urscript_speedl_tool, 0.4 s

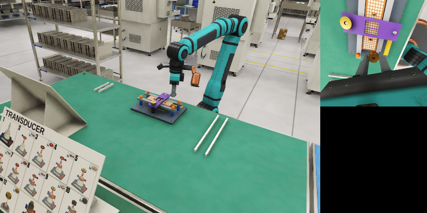R 102 541 1075, 0 100 -1, 12 1 99, 29. Camera 1460, 3 50 86, 100 -6 0

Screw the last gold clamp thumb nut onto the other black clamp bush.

speedl(in_tool([0.055, 0.108, 0.027, 0.00, 0.00, -0.14]), a=5)
rq_move(255)
